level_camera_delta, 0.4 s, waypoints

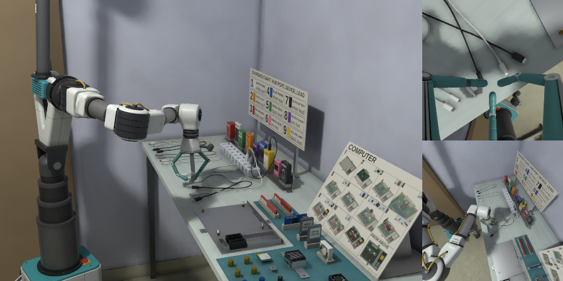R -71 771 1785, 0 100 0, -77 0 -63, 23, tips 0 -18 167, 15 9 167, -16 9 167. Base. Camera 796, 0 31 95, 100 -1 0

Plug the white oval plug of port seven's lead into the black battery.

R531528474500491499500t500499501i501501500m500500500 B500500500
